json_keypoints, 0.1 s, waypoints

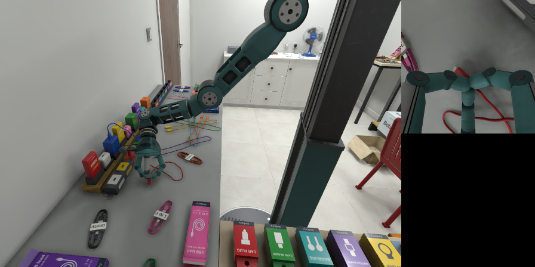R 453 264 15, -19 43 -88, 34 -82 -47, 1, tips 0 -6 134, 9 5 136, -9 5 136. Base. Camera 106 762 580, 24 -81 -53, -96 -30 1
{"arm": {"points": [475.2, 212.5, 121.2, 449.3, 272.9, 20.2, 456.6, 255.5, 10.2], "thumb": [0.0, -5.6, 133.6], "index": [9.3, 5.3, 136.2], "middle": [-9.2, 5.3, 136.1]}, "base": [0.0, 0.0, 0.000]}

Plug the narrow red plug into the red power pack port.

{"arm": {"points": [474.7, 212.3, 133.4, 449.1, 272.2, 32.1, 455.9, 256.0, 22.7], "thumb": [0.0, -2.7, 131.9], "index": [0.9, 1.0, 129.9], "middle": [-1.3, 0.9, 130.1]}, "base": [0.0, 0.0, 0.001]}
